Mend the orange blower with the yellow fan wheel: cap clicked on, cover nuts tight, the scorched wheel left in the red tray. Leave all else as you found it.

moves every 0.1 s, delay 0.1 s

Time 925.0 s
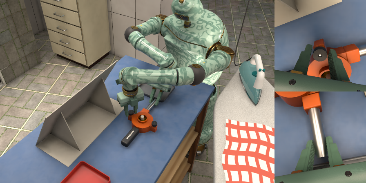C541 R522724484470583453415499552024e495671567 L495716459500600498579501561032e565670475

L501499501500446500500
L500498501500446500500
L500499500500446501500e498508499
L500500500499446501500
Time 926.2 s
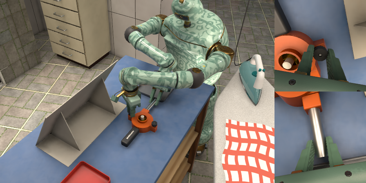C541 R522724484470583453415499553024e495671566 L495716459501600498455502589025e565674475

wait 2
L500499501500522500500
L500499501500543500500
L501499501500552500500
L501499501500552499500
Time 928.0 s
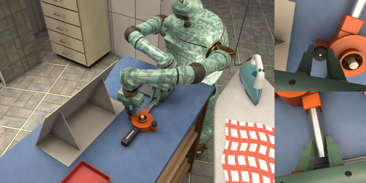C541 R522724484470583453415499553024e495671567 L495716458500600499571499430025e566668476

L501500501499552499500
L502500501499552499500
L502500501500553499500
L502500501500553499500
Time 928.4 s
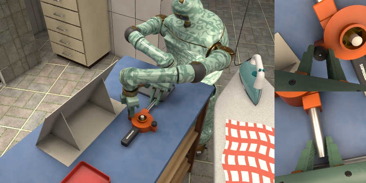C541 R522724484470583453415500553024e495671567 L495716459500600499502499400025e566666476

L501500501500552499500
L501500501499551499500
L501500501499545499500
L501500501500538499500
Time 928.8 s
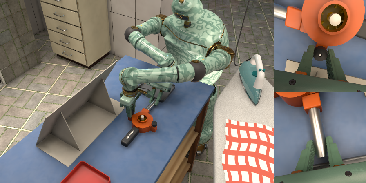C541 R522724484470583453415499553024e495671566 L495716459500600498435499424025e565665477

L501500501500532499500
L501500501500528499500
L501500501500527499500
L501500501500525500500
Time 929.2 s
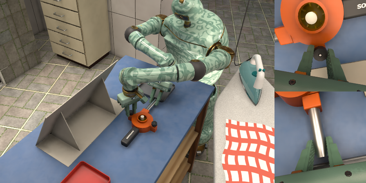C541 R523724484470583453415499553024e495671566 L495716459500600498412499453025e565665477

L501500501501517500500
hold
hold
hold
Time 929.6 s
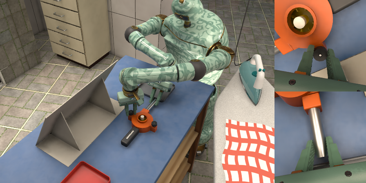C541 R523724484470583453415499553024e495671566 L495716459500600499404499471024e566665477

L501500501500514499500
L501500501500527499500
L501500501500529500500
L501500500500522500500
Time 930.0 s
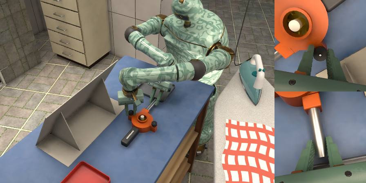C541 R523724484470583453415499553024e495671566 L495716459500600498400500496024e565664477

L501500500500513500500
hold
hold
L501500500500513500500
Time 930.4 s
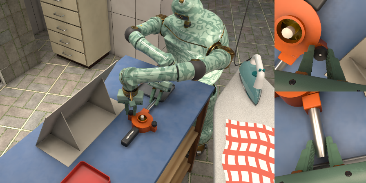C541 R523724484470583453415499553024e495671566 L495716459500600498401500510023e566664477

L501500500500522499500
L501500500500517499500
L501500500500508500500
hold
